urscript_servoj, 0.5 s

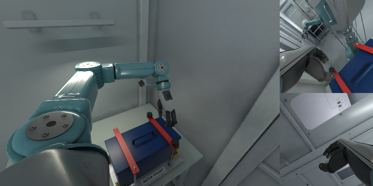R joints -12 30 23 131 15 -57 5, 432 -444 1026, 43 -31 -85, 89 -2 46, 30, tips 15 24 124, 21 69 125, 4 69 125. L joints 86 73 -84 95 124 -82 -82, 394 341 1067, 0 0 -100, 20 98 0, 48, tips 15 -15 124, 21 -78 125, 4 -79 125. Torso joints 383. Base. Head 57 33. Camera 93 75 1460, 46 70 -54, 84 -54 0
servoj([-0.2145, 0.5220, 0.3965, 2.2934, 0.2699, -0.9919, 0.0925]) # right
rq_move(176) # right
set_thumb([0.015, 0.024, 0.124]) # right
set_index([0.021, 0.069, 0.125]) # right
set_middle([0.004, 0.069, 0.125]) # right
servoj([1.5081, 1.2701, -1.4696, 1.6651, 2.1653, -1.4375, -1.4300]) # left
rq_move(128) # left
set_thumb([0.015, -0.015, 0.124]) # left
set_index([0.021, -0.078, 0.125]) # left
set_middle([0.004, -0.079, 0.125]) # left
set_torso([0.383])
set_base([0.000, 0.000, 0.0000])
set_head([0.9954, 0.5750])

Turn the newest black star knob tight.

set_middle([0.005, 0.068, 0.125]) # right
servoj([1.4534, 1.2571, -1.4917, 1.8026, 2.0344, -1.1040, -1.0342]) # left
set_middle([0.004, -0.078, 0.126]) # left
